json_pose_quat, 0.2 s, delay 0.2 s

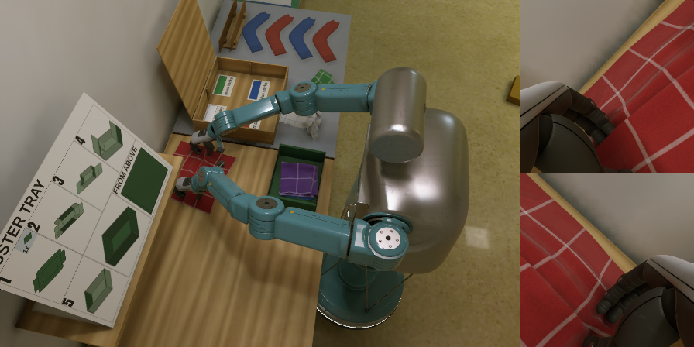R 713 -131 15, -1 0 -100, 100 0 -1, 27, tips 15 26 124, 21 67 125, 4 68 125. L 696 59 15, 0 0 -100, -100 1 0, 40, tips 15 -19 124, 21 -75 125, 5 -74 125. Base. Camera 283 638 1256, 13 -50 -85, -97 -25 0
{"right": {"position": [0.713, -0.131, 0.015], "rotation": [0.005, -0.709, -0.705, 0.005], "gripper": 0.027, "thumb": [0.015, 0.026, 0.124], "index": [0.021, 0.067, 0.125], "middle": [0.004, 0.068, 0.125]}, "left": {"position": [0.696, 0.059, 0.015], "rotation": [0.000, 0.705, -0.709, -0.003], "gripper": 0.040, "thumb": [0.015, -0.019, 0.124], "index": [0.021, -0.075, 0.125], "middle": [0.005, -0.074, 0.125]}, "base": [0.000, 0.000, 0.000]}

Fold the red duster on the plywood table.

{"right": {"position": [0.712, -0.131, 0.012], "rotation": [0.007, -0.709, -0.705, 0.007], "gripper": 0.028, "thumb": [0.016, 0.026, 0.124], "index": [0.021, 0.069, 0.126]}, "left": {"position": [0.691, 0.059, 0.013], "rotation": [0.002, 0.705, -0.709, -0.004], "gripper": 0.039, "index": [0.022, -0.074, 0.125], "middle": [0.005, -0.074, 0.126]}}
